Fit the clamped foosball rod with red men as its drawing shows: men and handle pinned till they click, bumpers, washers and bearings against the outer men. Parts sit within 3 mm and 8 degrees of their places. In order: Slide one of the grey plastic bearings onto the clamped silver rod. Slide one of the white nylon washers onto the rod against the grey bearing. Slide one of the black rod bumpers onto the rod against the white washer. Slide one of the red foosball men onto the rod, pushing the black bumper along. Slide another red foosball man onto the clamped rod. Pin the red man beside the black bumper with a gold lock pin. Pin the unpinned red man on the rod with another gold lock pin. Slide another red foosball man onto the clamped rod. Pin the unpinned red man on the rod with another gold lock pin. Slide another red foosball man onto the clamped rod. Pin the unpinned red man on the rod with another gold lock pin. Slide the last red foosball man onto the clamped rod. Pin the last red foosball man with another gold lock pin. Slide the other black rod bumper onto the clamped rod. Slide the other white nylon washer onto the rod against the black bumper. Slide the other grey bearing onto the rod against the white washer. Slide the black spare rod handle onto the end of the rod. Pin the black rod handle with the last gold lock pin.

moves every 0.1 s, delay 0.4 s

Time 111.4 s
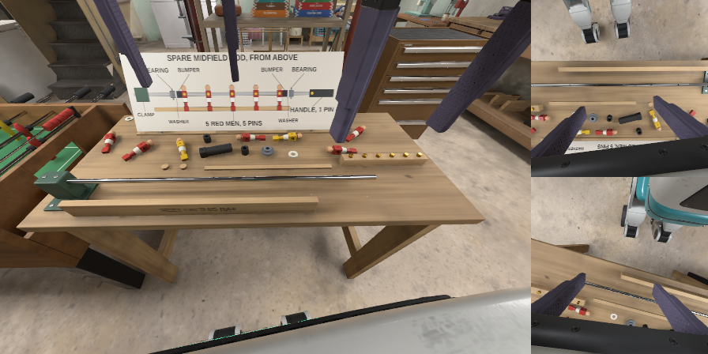C549 R539533298500600500401500485128e606485270 L470529327500600500401500485128e428478266 E491549

hold
R500497500 L500497500
R500491500e500491500 L500491500e500491500
R500483500e500482500 L500483500e500482500
R500477500e500478500 L500477500e500478500
R500474500e499478500 L500474500e502479500
R500477500e499479500 L500477500e501480500
R500481500e500480500 L500480500e500480500
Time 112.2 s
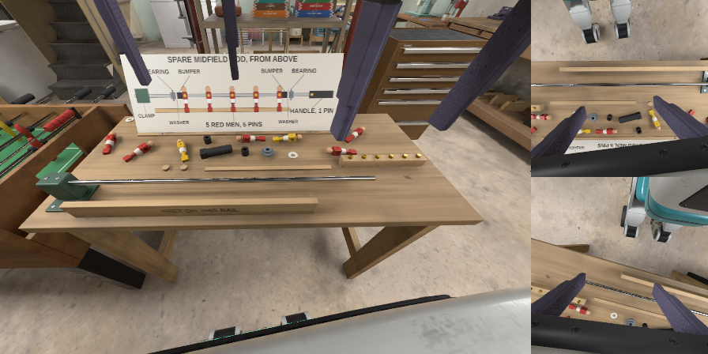C549 R539533298500600500401500485128e606485270 L470528327500600500401500485128e429478266 E491549

R500480500e500480500 L500480500e500480500
R500482500e501481500 L500482500e499480500
R500488500e502483500 L500489500e497482500
R500496500
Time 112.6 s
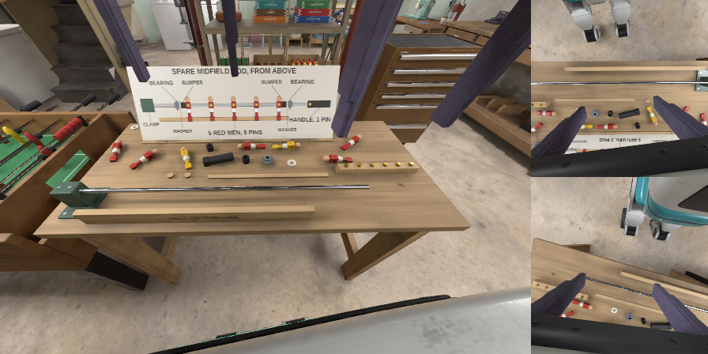C549 R539532298500600500401500485128e606486270 L470527327500600500401500485128e429479266 E491549

L500500500
hold
hold
hold
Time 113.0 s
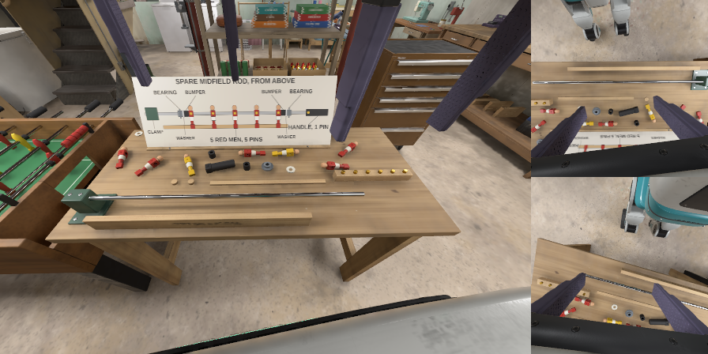C549 R539533298500600500401500485128e606485270 L470529327500600500401500485128e429478267 E491549

R498504504501504501460
R495510510502510502460
R491519518504519503460
R487527524506526505460
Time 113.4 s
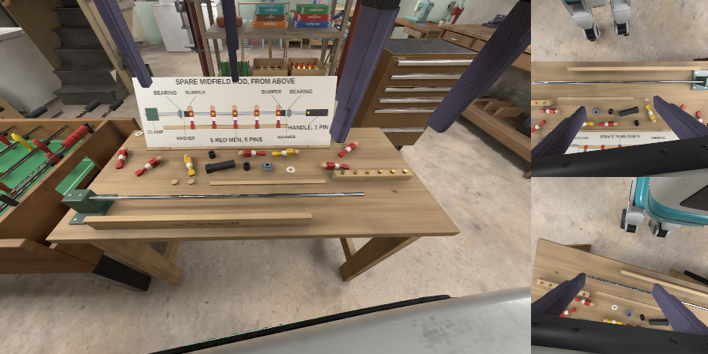C549 R539533298500600500401500485128e606485270 L470529327500600500401500485128e428478267 E491549

R485531528506530507467e498501503
R484532530506532508500e498504508
R484532531506532509500e499509513
R484532532505532511500
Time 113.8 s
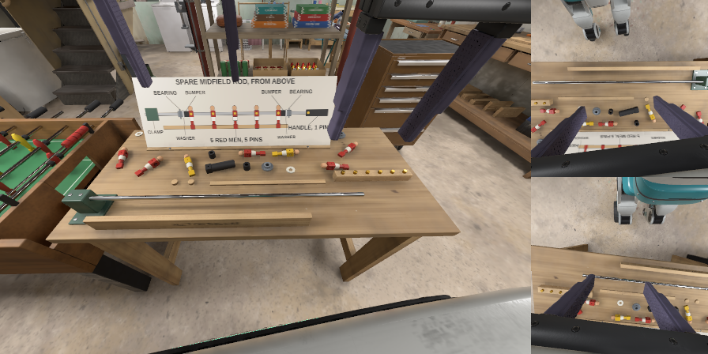C549 R536540304497600505400497506083e606486271 L470529327500600500401500485128e428478266 E491549

R484532531505532512500
R484532531505532512500
R484532531504532513500
R484532531503531515500e493511516
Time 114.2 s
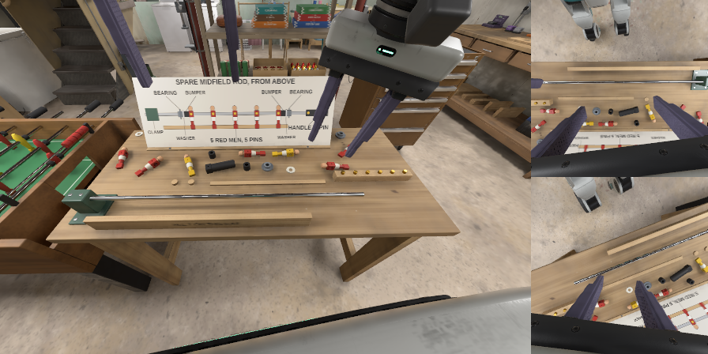C549 R530552315491598515413485546061e605488275 L470529327500600500401500485128e428478266 E491549

R484532531502530516500e496520521
R484532531502530516500e495523522
R483532531502530517500e492521521
R483532531501529518500e493526521
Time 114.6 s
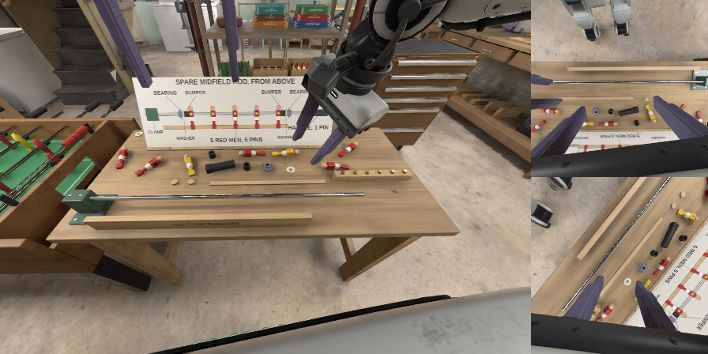C549 R522569331483594529454467583061e601490281 L470529327500600500401500485128e428478267 E491549

R484531531500529519500e494529521
R484531531500529520500e493528519
R484531532500528521500e491530518
R484531531499527522500e493534516
